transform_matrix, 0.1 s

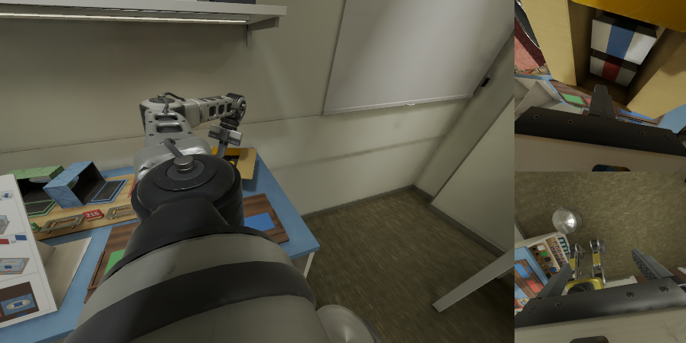R 338 -221 429, 0 0 -100, 0 -100 0, 110. L 112 664 122, -41 -28 -87, 86 -43 -27, 0. Base. Head 72 35. Camera 68 83 475, 26 77 -58, 95 -31 0
right matrix: 1.000 0.000 0.000 0.338 0.000 -1.000 0.000 -0.221 0.000 0.000 -1.000 0.429; gripper: 0.110
left matrix: 0.297 0.860 -0.415 0.112 0.860 -0.429 -0.275 0.664 -0.415 -0.275 -0.867 0.122; gripper: 0.000
base: 0.000 0.000 0.000
head: 1.251 0.619

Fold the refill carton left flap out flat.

left matrix: 0.297 0.861 -0.414 0.103 0.863 -0.427 -0.270 0.645 -0.409 -0.277 -0.869 0.142
